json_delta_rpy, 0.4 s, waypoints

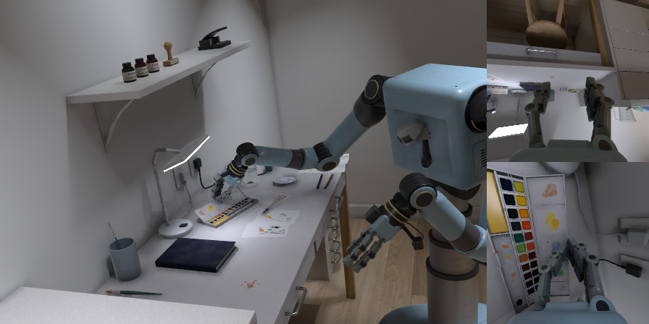R 577 -578 57, 43 -51 -75, 30 -70 65, 1. L 512 178 126, 61 -36 -71, 57 82 7, 61. Camera 1112 1073 781, -35 -88 -33, -90 41 -15

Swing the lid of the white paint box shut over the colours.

{"right": {"position": {"x": -9.3, "y": 22.8, "z": 12.8}, "rotation": {"roll": -25.0, "pitch": -9.8, "yaw": 2.3}, "grip": 0.00}, "left": {"position": {"x": -0.1, "y": 0.0, "z": 0.0}, "rotation": {"roll": 0.0, "pitch": -0.1, "yaw": 0.0}}}
